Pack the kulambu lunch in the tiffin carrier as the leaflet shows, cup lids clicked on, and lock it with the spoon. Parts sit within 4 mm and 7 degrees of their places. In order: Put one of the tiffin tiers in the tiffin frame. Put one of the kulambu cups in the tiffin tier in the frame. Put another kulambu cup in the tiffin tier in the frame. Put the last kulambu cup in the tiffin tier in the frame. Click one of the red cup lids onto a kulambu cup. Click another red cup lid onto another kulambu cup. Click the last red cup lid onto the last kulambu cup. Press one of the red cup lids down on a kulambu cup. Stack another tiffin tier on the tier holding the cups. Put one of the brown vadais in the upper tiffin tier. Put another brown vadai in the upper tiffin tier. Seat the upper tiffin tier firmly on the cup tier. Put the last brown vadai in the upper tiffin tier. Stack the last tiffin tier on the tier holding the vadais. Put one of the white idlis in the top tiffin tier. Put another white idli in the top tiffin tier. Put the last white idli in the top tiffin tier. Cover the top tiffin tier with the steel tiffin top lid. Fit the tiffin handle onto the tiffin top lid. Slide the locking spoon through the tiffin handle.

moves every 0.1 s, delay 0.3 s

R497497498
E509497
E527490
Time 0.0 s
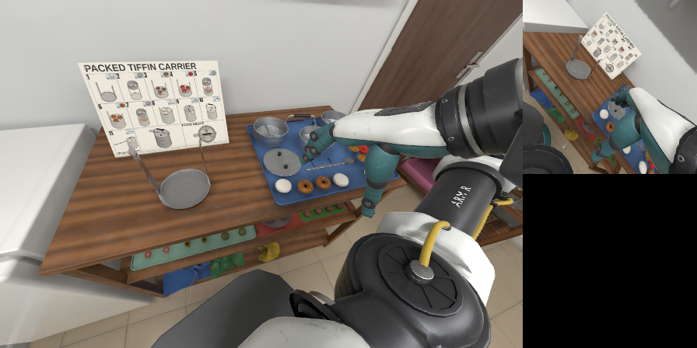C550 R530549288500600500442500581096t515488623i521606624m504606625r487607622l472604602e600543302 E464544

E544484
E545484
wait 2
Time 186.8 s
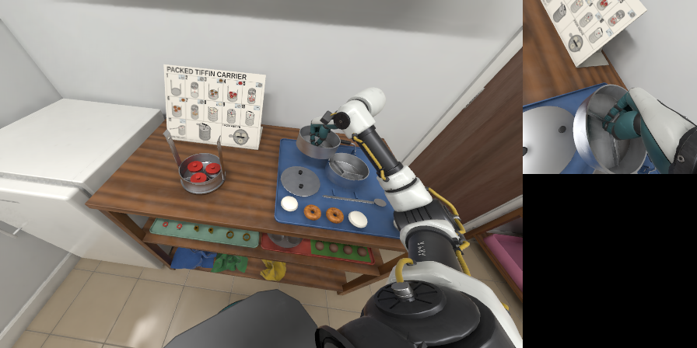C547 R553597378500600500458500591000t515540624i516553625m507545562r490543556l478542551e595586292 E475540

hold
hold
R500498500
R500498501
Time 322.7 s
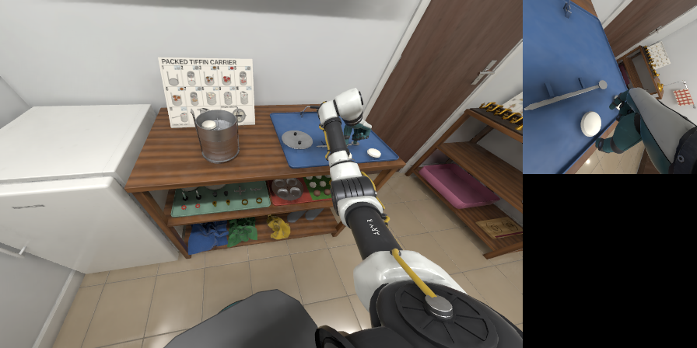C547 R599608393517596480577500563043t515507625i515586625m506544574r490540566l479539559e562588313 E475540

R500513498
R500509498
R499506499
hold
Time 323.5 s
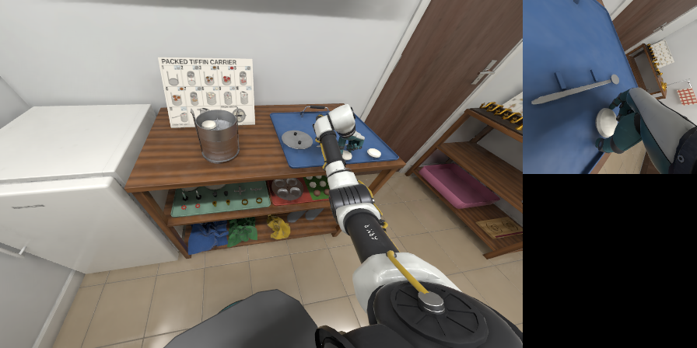C547 R599620393517596480577500563043t515507625i515586625m506544574r490540566l479539559e562593310 E475540

hold
Ri500495500
Rt500503500i500495500
Rt500503500i500495500
Rt500500499i500499500
Rt500505500i500495500m500500498r500500498l500500499
Rm500500497r500500497l500500497
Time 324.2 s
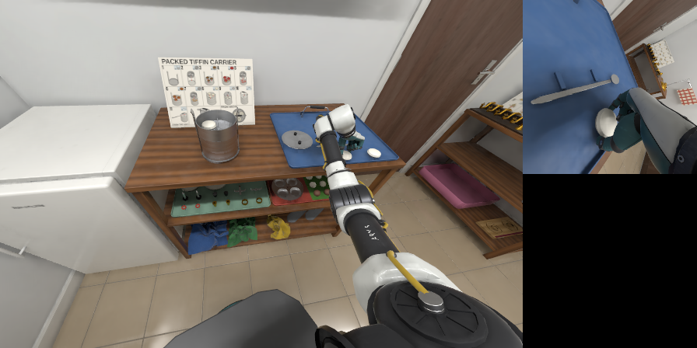C547 R599620393517596480577500563036t515510625i515580626m506544574r490540566l479539559e562593310 E475540

Rt500507500i500494499m500500497
Ri501494499m500500497r500500497
Rm500500497r500500497l501501498
Rm500500497l501501498
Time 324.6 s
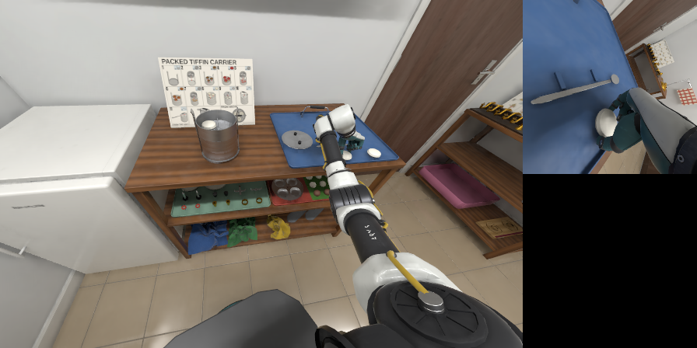C547 R599620393517596480577500563035t515511625i515579626m506544572r490540564l478539557e562593310 E475540

hold
R499496498m500500498r500501498l500501498
R499487498
R497476499501499500500
R485468499501496500500
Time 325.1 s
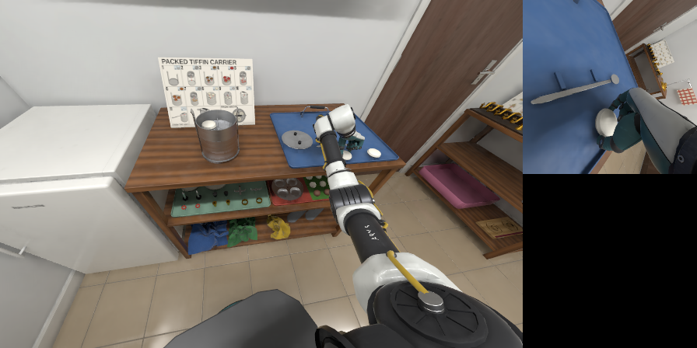C547 R599620393517596480577500563034t515512625i515579625m506544568r490540561l479540555e562593310 E475540

R471466499500493500500
R460466500499491500500
R455467501500489500500
R454468501500487500500
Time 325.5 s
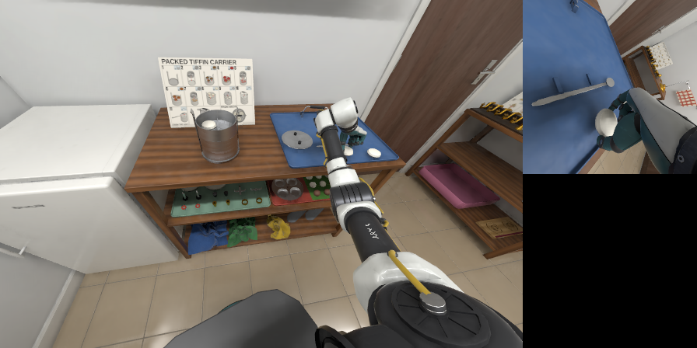C547 R596612393517597481576500565034t515512624i515579625m506544567r490541559l479541553e561592310 E475540

R454468501500485500500
R454468501500484500500
R454469501500484500500
R453470501500483500500
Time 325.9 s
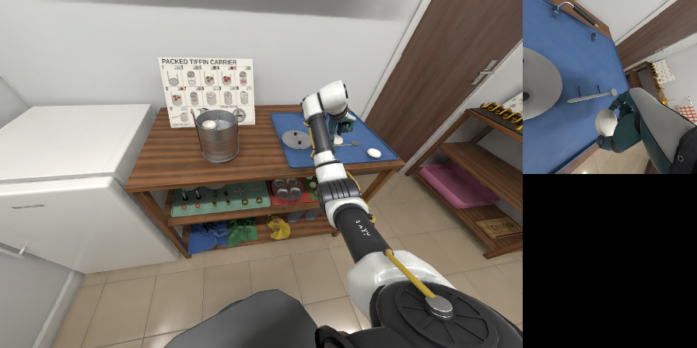C547 R579599394520597484565499576034t515512624i515579625m506544567r490541559l479541553e553591313 E475540

R453471501500482500500
R453471501500482501500t501506500i500495500
R453472501500482501500
R453473501500481500500
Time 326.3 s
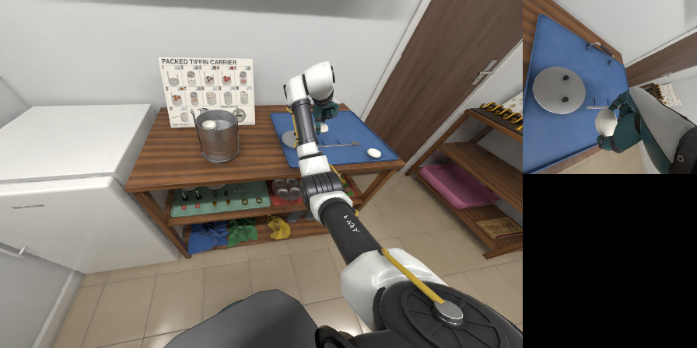C547 R560587396524596489544499590034t515512624i515579625m506544567r490541559l479541553e541588316 E475540

R454474501500481500500
R454475501500481500500
R454476501500482500500
R453477501500482500500
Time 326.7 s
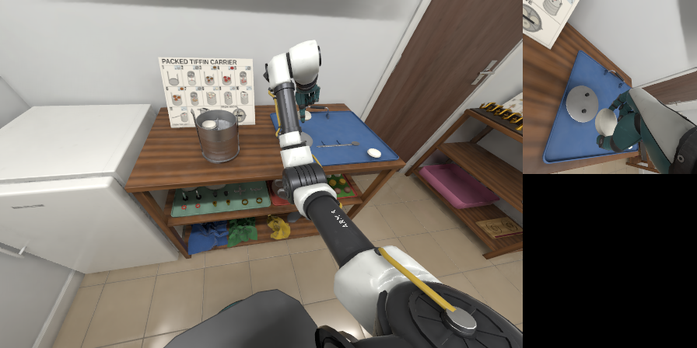C547 R540576397526596495519500598034t515512625i515579625m506544567r490541559l479541553e528582318 E475540

R452477501500481501500
R451478501500481501500
R449480501500482500500
R448483501500482500500
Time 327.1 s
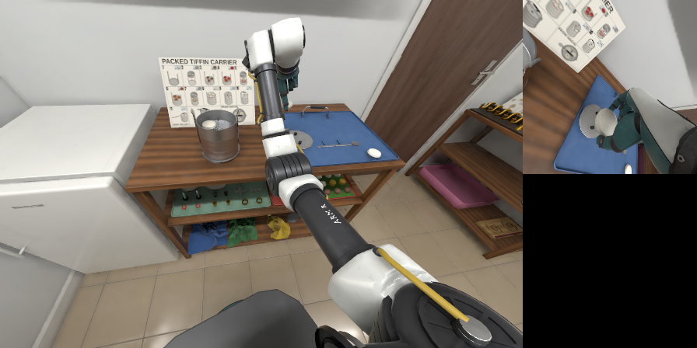C547 R521566399527596502492500600034t515512625i515579625m506544567r490541559l479541553e517574318 E475540

R447487501501483501500
R447493502501483501500
R448501502500484500500
R452513501500486500500
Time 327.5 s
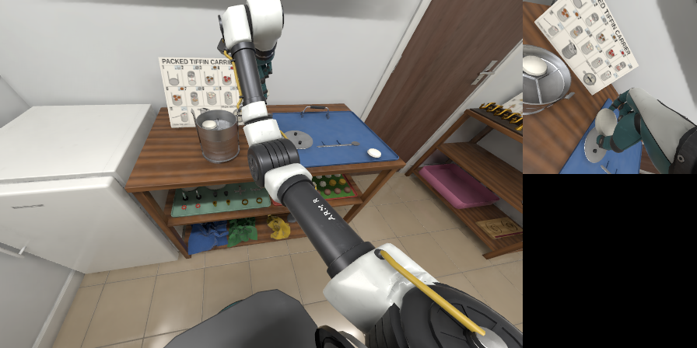C547 R500559401525596508466501594034t515512625i515579625m506544567r490541559l479541553e507564317 E475540

R459525501501487501500
R471536500501489501500
R483538500500491501500
R492532499500493500500
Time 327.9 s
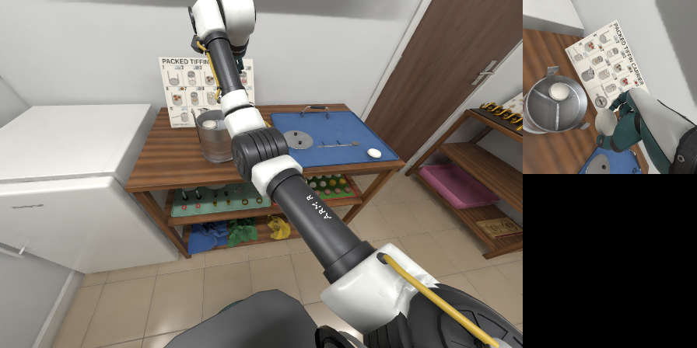C547 R481558402523596513447501585034t515512625i515579625m506544567r490541559l479541553e500557314 E475540

R497522498501496500500
R499511498
R500503498500499500500
hold
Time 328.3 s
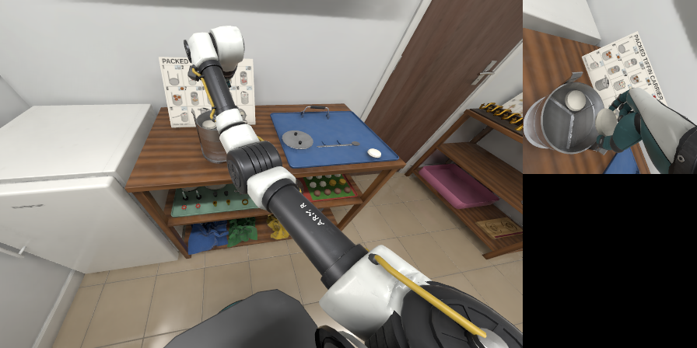C547 R470575403520597517434501575034t515512625i515579625m506544567r490541559l479541553e498565312 E475540

hold
hold
R500506499
R500515499
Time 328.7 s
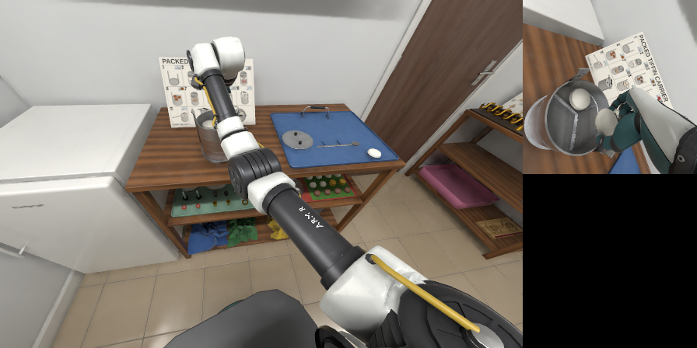C547 R469578403519596518433500574034t515512625i515579625m506544567r490541559l479541553e499568312 E475540

R500521499
R500519499
R500518498
R499515498
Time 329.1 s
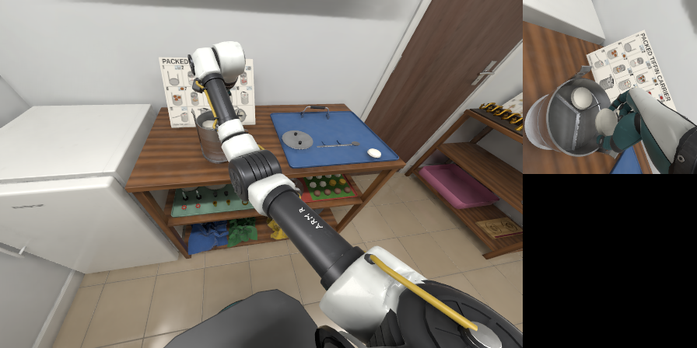C547 R469582403519597517433500574034t515512625i515579625m506544567r490541559l479541553e499570312 E475540

R499512498
R500510498
R500507498
R500505499
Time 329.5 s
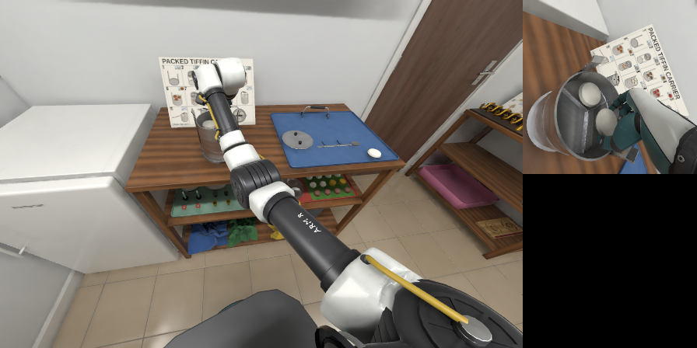C547 R470590403519597518433500574034t515512625i515579625m506544567r490541559l479541553e499575310 E475540

hold
hold
Rt499506499
hold
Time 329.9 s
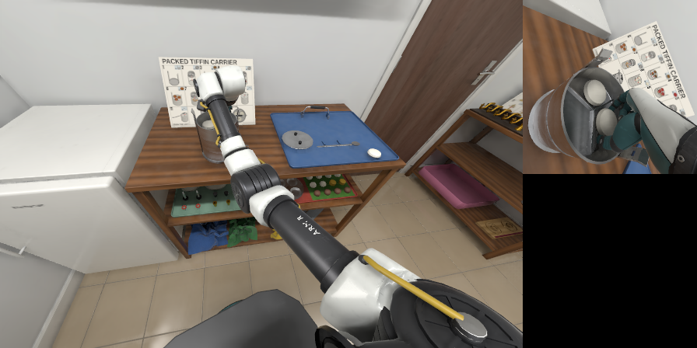C547 R470594403519597518433500574034t515512625i515579625m506544567r490541559l479541553e500578309 E475540

hold
Rt500503500i500497500
Rt501500500i500499500
Rt501498500i500502500
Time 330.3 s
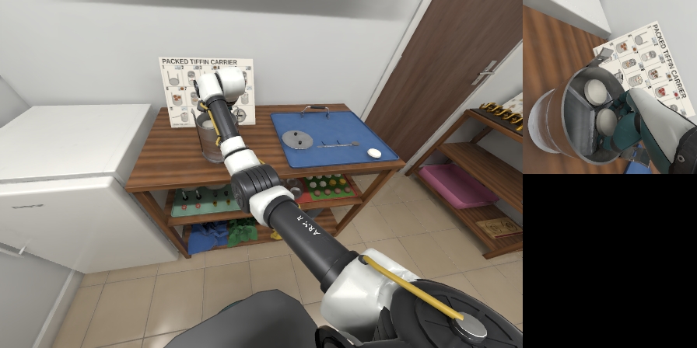C547 R470594403519597517433500574034t515512624i515579626m506544567r490541559l479541553e500578309 E475540

Rt501496500i500504500
hold
Ri500504500
R499499498t499500500i500502500m500500504r500500502l500499502
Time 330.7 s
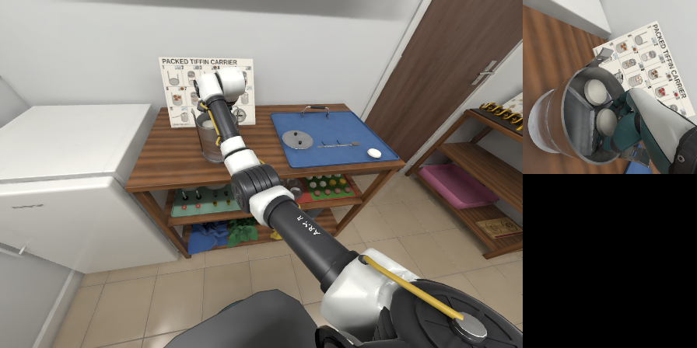C547 R470594403519597517433500574036t515511624i515580626m506544567r490541559l479541553e500578309 E475540

Rm500500505r500500503l500499504
Rt500501500m500500506r500500504
hold
Rr500500502l500500502
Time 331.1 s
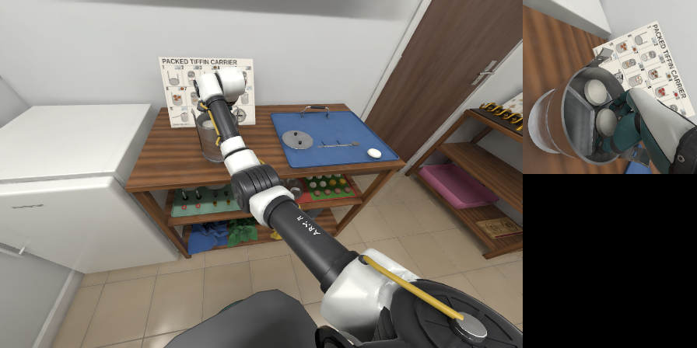C547 R469594403519597517433500574041t515508624i515585626m506543569r490541560l479540554e500578309 E475540

Rm500500501r500500502
hold
R500491498
R500480498r500499501l500499501
R500466499500501501500t500499500i500502500
R501455499500503501500l501499501
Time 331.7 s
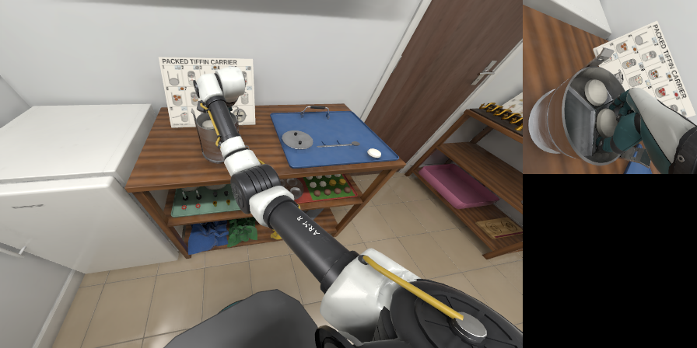C547 R469595403519597517433500574040t515509624i515585626m506543574r490541565l478540558e500578309 E475540

R506447500500505501500
R513445500500507502500t500499500
R526450502501510503500
R539461504500512504500
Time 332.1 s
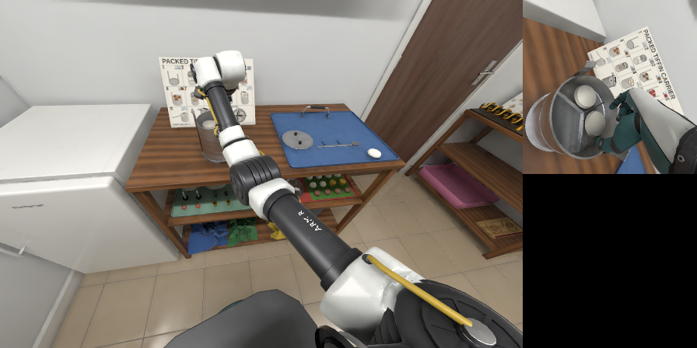C547 R470582403519597517434499575041t515508624i515586626m506543574r490540566l478539560e499571311 E475540

R549473505500513504500
R554483505500514505500
R555495504500515505500
R556500504501516505500
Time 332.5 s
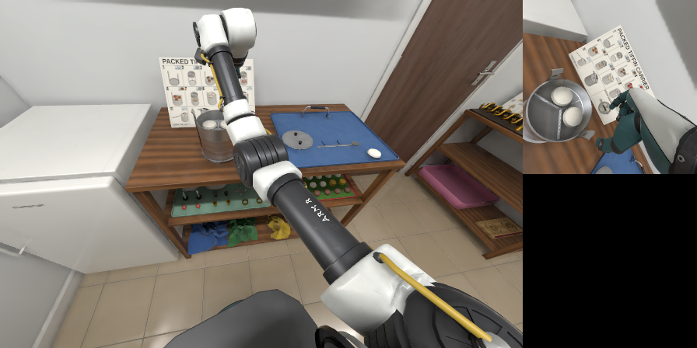C547 R480563405517597515445497583042t515508624i515586626m506543574r490540566l479539560e503561316 E475540

R556505503500517505500
R556508502500517505500
R557510501500518505500
R556512500500518505500
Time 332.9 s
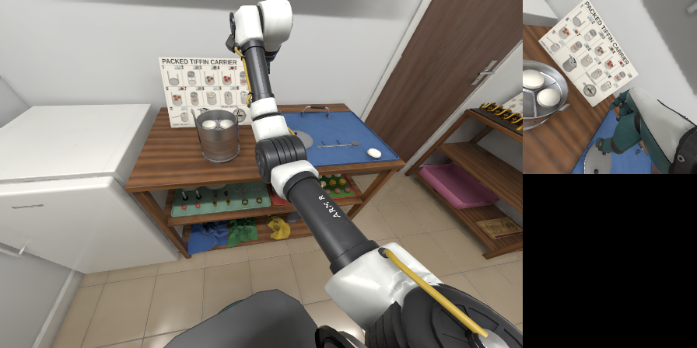C547 R503560407512598512464493593042t515508624i515586626m506543574r490540566l479539560e514565320 E475540

R555513500500518505500
R554515499500519505500
R553515498501519506500
R553516498501519506500
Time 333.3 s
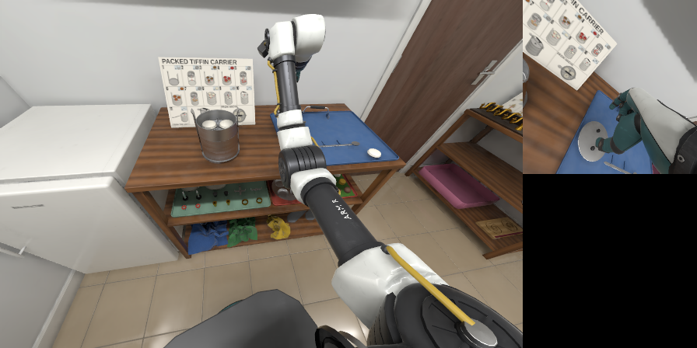C547 R527565408507599510490491599042t515508624i515586626m506543574r490540566l479539560e528572321 E475540

R553516498500518506500
R554517497500519506500
R553518496500519505500
R553518495501519505500
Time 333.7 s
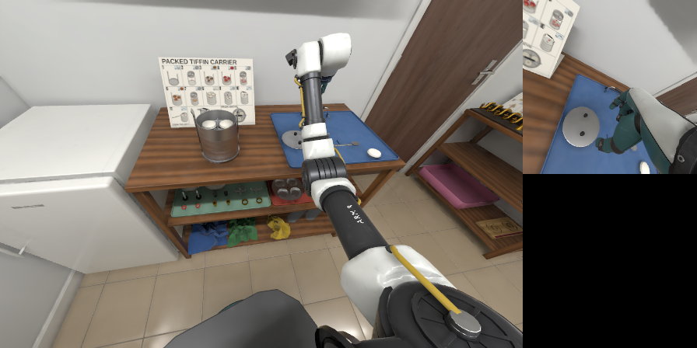C547 R549572408501600509518491598042t515508624i515586626m506543574r490540566l479539560e543579320 E475540

R553518495501518505500
R553519494500518506500
R553519494500517506500
R553519493501516505500
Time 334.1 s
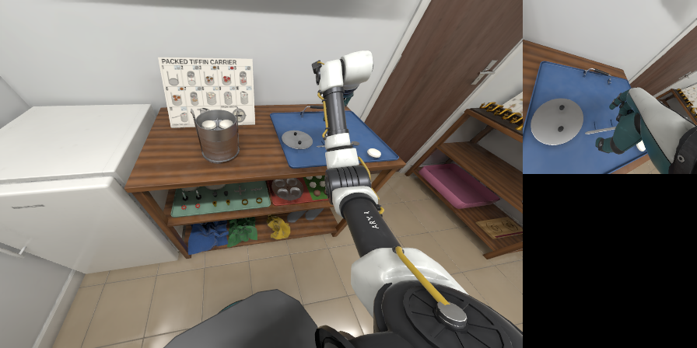C547 R572580407495599510545493589042t515508624i515586626m506543574r490540566l479539560e559582316 E475540

R553519492501516504500
R553519492500515504500
R552519491500514504500
R552520490500513504500
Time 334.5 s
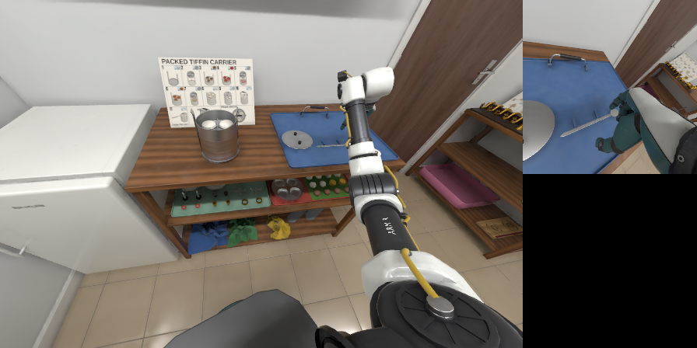C547 R594589405489599512566498575042t515508624i515586626m506543574r490540566l479539560e573583310 E475540

R550519490501512503500
R546517490501510503500
R538514490500508502500
R528510492500506501500
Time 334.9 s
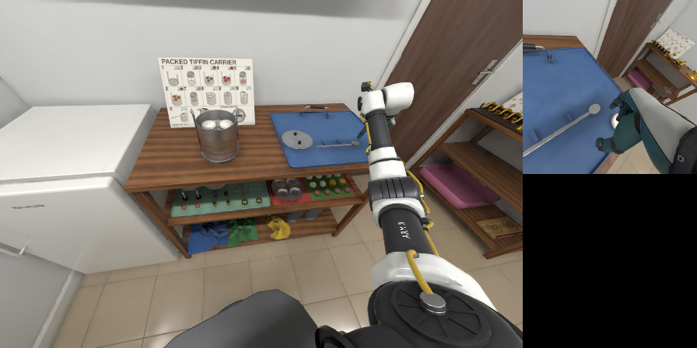C547 R616598402486598515580503560042t515508624i515586626m506543574r490540566l479539560e582580306 E475540

R516506494
R507501496
hold
R499498497
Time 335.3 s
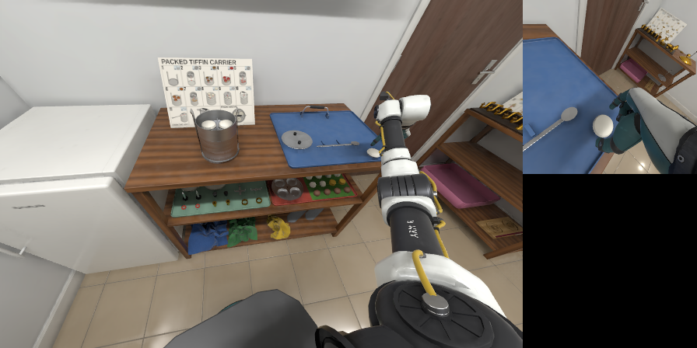C547 R633605399484597517587506550042t515508624i515586626m506543574r490540566l479539560e585576306 E475540

hold
hold
hold
hold
